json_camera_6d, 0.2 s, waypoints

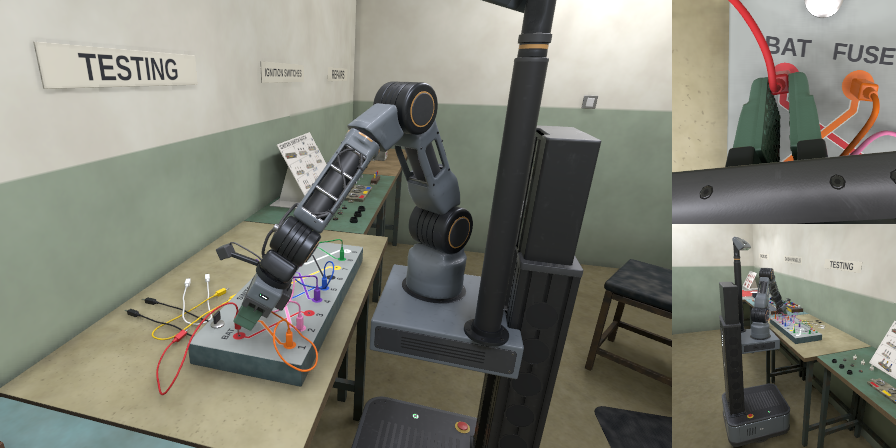R -172 180 791, -53 80 29, 1 -34 94, 11. Base. Camera 532, 2 -94 -34
{"arm": {"position": [-0.172, 0.180, 0.791], "rotation": [-0.847, -0.501, -0.176, 0.005, -0.339, 0.941], "gripper": 0.011}, "base": [0.000, 0.000, 0.000]}

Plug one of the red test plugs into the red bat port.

{"arm": {"position": [-0.173, 0.191, 0.794], "rotation": [-0.855, -0.489, -0.175, -0.003, -0.332, 0.943], "gripper": 0.000}, "base": [0.000, 0.000, 0.000]}
